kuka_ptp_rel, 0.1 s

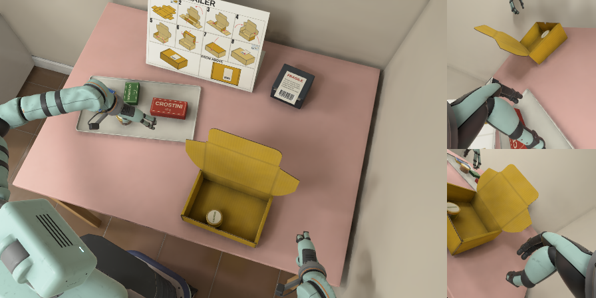R joints 8 55 39 114 112 -105 17, 427 -450 963, 15 7 -99, 90 40 16, 35, tips 13 16 104, 17 63 105, 3 63 105. L joints 68 64 -54 100 108 -65 -5, 548 169 902, 9 4 -100, -39 92 0, 78, tips 13 6 104, 18 -85 106, 3 -84 106. Torso joints 196. Base. Camera 186 -351 2080, 33 19 -93, 49 -87 0

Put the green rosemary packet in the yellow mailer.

R: GRIP(35.0)
L: PTP_REL {A1 -0.15, A2 -0.29, A3 0.82, A4 -4.39, A5 2.07, A6 -0.85, A7 -3.79}
L: GRIP(77.6)
